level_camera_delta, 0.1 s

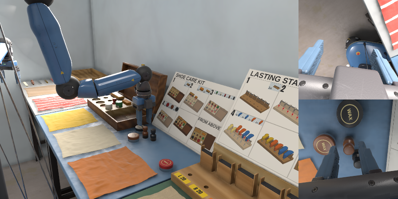R -25 470 1107, 0 100 0, 84 0 55, 40. L -845 381 1534, 0 100 0, 98 0 -21, 94. Base. Camera 548, 0 31 95, 100 0 0

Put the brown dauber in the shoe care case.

R503520494500500500500 L500500500 B500500500
